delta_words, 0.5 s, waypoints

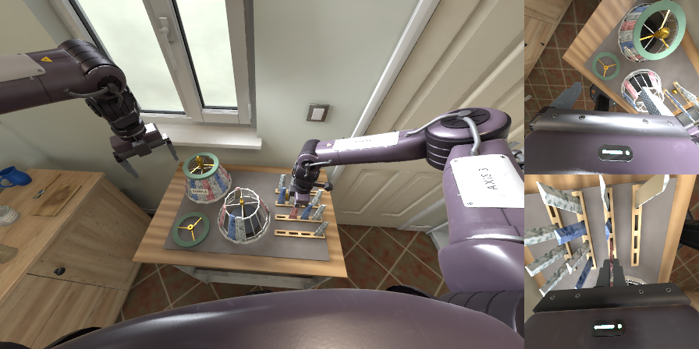R 146 643 359, 0 100 0, -7 0 -100, 5. L -332 408 365, 0 100 0, 81 0 58, 110. Base. Camera 808, 0 78 62, 100 0 0

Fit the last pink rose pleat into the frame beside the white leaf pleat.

R left 1 up 20 near 1 tipaway 0 close 5 L right 0
